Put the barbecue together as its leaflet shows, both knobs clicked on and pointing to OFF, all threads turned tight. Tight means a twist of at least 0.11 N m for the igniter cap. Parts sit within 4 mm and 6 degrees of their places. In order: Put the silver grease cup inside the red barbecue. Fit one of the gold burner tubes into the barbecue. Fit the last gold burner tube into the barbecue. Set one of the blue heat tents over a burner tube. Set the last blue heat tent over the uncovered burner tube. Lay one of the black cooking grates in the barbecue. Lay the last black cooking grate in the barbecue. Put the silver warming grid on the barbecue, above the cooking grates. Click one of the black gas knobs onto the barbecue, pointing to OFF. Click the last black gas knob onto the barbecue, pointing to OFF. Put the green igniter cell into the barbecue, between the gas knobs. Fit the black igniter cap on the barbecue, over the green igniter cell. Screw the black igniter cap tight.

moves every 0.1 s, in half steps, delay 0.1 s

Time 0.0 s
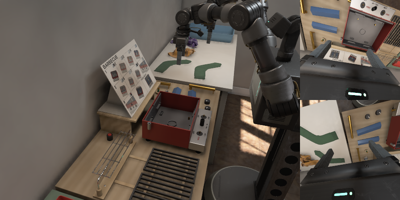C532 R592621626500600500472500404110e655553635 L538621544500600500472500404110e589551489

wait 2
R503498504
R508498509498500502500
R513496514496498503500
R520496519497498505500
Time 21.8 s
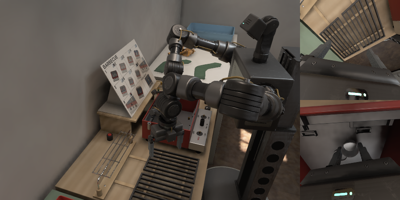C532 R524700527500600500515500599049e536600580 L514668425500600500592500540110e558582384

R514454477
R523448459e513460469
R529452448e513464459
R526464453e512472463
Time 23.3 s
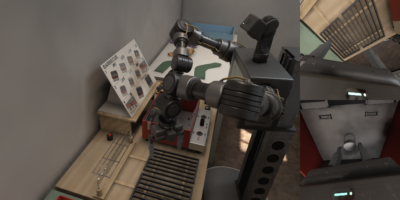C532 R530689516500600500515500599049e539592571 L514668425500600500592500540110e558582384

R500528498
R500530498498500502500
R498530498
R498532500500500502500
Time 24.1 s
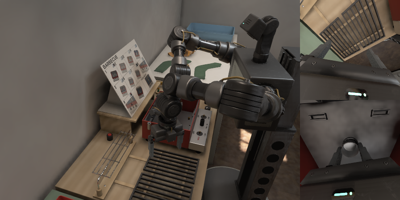C532 R530701516499600501515500599049e536601569 L514668425500600500592500540110e558582384

hold
hold
hold
R500500500
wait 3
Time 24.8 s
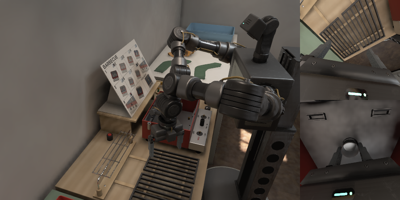C532 R530701516499600500515500599049e536601569 L514668425500600500592500540110e558582384

R500500498500500500515
hold
hold
hold
R500498502
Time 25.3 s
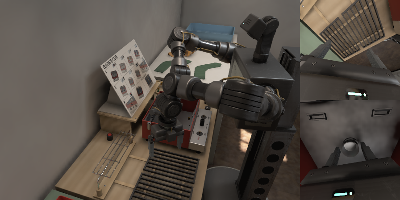C532 R530701515499600500515500599064e536601568 L514668425500600500592500540110e558582384

R500492502
R500484500
R500470500
R503456506500504500497
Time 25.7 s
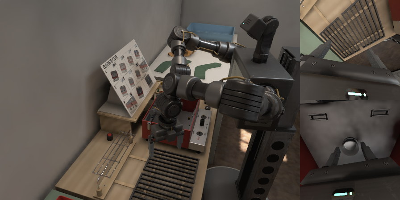C532 R530698515499600500515500599064e537599569 L514668425500600500592500540110e558582384

R510444521500518498500
R520438541500538498497
R530432564500558498500
R535432579500572498497e525452591
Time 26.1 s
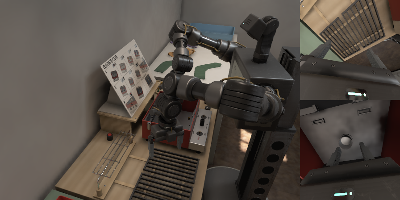C532 R533686523499600500538500593058e539591579 L514668425500600500592500540110e558582384

R537434589500578498500
R531440592500580500497
R524452595500582500500
R512466597500582500497
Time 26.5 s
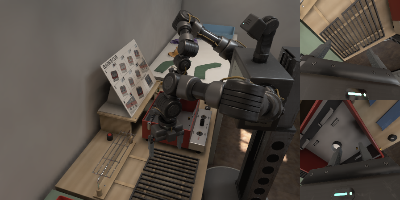C532 R540674541499600500580501559052e546584599 L514668425500600500592500540110e558582384

R499482604500582498500
R487496606500582498497e545494591
R478512610500582498500e548494583
R472520611502580500500e543508579
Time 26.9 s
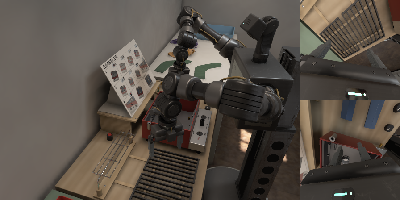C532 R538673562500600499600500506046e555583618 L514668425500600500592500540110e558582384

R468524612502580500500e537528581
R466526612500580500500e537536577
R466528612500582500500e537536570
R466528614500582500500e538534564
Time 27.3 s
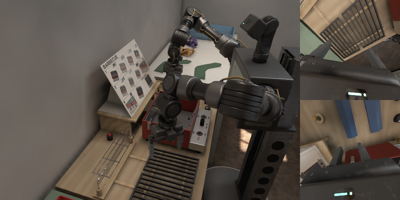C532 R531678584500600499587500451046e563589634 L514668425500600500592500540110e558582384

R466528612502580500500
R466528612502580500500
R464528612502580500500
R464526612500580502500
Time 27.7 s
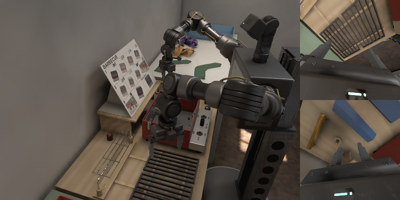C532 R524683607501600500547499412046e569597644 L514668425500600500592500540110e558582384

R466526612500580502500
R467526610502580500500e514526522
R468524602502574500500e504522511
R469520587502562502500e501516506
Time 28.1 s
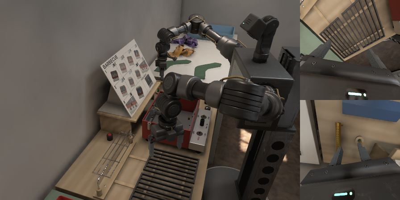C532 R518689629501600499494500400046e572602649 L514668425500600500592500540110e558581384

R479514561500544502500
R488508537500526502500
R495502515500512500500
R496500503
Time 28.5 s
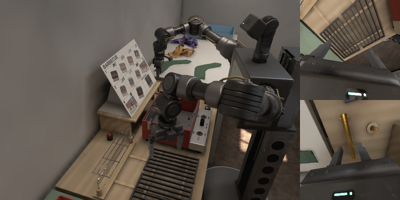C532 R515691639500600499472499404046e572605650 L514668425500600500592500540110e558582384

hold
hold
hold
hold
hold
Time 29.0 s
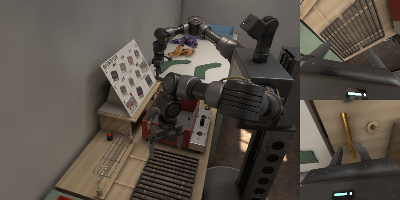C532 R515691638500600499472500404046e572605650 L514668425500600500592500540110e558582384

R500510500
R498524502
R498546502
R498560502
R498564502
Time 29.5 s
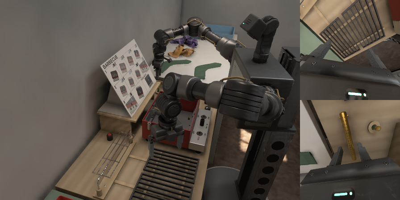C532 R514697639500600499472500404046e571609650 L514668425500600500592500540110e558582384

R498556502502500502500
R500540500
R502524500
R502512500
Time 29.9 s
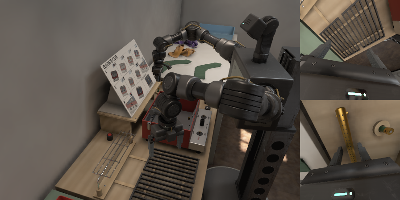C532 R514707639500600501472501404046e569614650 L514668425500600500592500540110e558582384

hold
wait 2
R500500500500500500463
hold
hold
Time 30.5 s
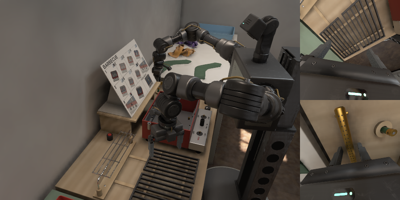C532 R514708639500600500472500404046e569615650 L514668425500600500592500540110e558582384

hold
hold
hold
R500494500
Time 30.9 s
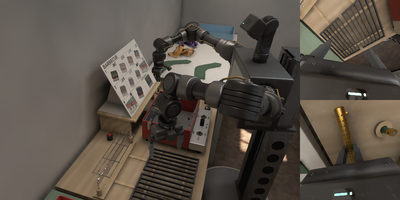C532 R514708639500600501472500404021e569615650 L514668425500600500592500540110e558582384

R500488500
R500470498
R500450498e508466499
R502428500
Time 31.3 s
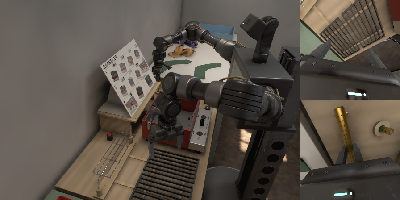C532 R514703639500600500472500404021e570611650 L514668425500600500592500540110e558582384

R502416500
R502424500
R500446500
R500470500
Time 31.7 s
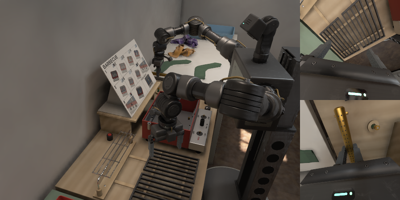C532 R514689639500600500472500404021e572604650 L514668425500600500592500540110e558582384

hold
R500496500
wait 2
R500496500 L500496500
R500488500e500486500 L500488500e500488500
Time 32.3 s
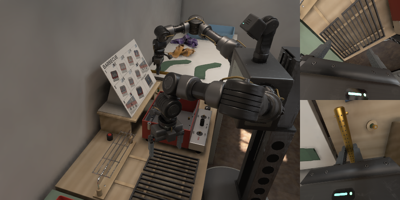C532 R514687639500600500472500404021e572603649 L514668425500600500592500540110e558582384

R500474500e500472500 L500476500e500474500
R502462500e500460500 L502462500e500462500
R502452500e502454500 L502452500e502456500
R500444500e502450500 L500444500e502452502
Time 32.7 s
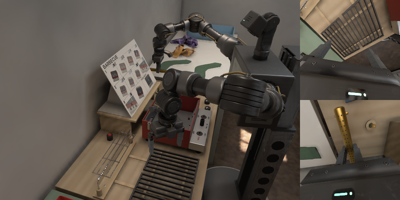C532 R514682639500600500472500404021e573596649 L514662425500600500592500540110e558575384

R500446498e502452500 L500450500e502452500
R500450498e500454500 L502452500e500454500
R500454500e500454500 L502454500e500454500
R500452500e500454500 L500454500e500454500
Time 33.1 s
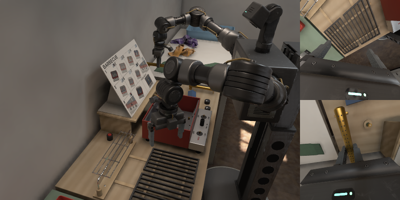C532 R514671639500600500472500404021e573587649 L514652425500600500592500540110e558565384

R500454500e500454500 L500456498e500456500
R500454500e502454500 L500456498e500456500
R500458500e500456500 L502458500e500458500
R502458500e500458502 L502458500e500458500
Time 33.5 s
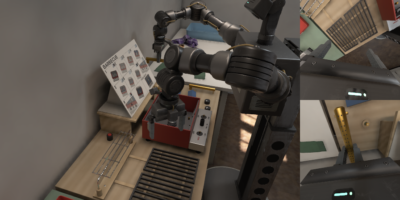C532 R514662639500600500472500404021e573578649 L514643425500600500592500540110e558556384

R502456500e500458502 L500456500e500456500
R500454500e500456500 L500456500e500456500
R500454500e500454500 L500456500e500456500
R500456498e500456500 L500458500e500458500
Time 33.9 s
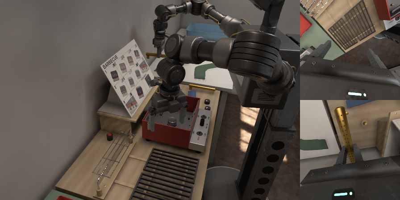C532 R514654639500600500472500404021e573569649 L514634425500600500592500540110e558547384

R500460498e500458500 L500462500e498460500
R500468500e498462502 L502470500e496462499
R502482500e500476502 L502482500e498476498
R500492500
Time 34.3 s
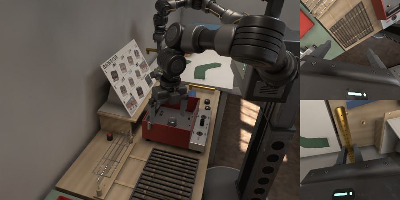C532 R514646639500600500472500404021e572562649 L514627425500600500592500540110e558540384

hold
hold
hold
hold
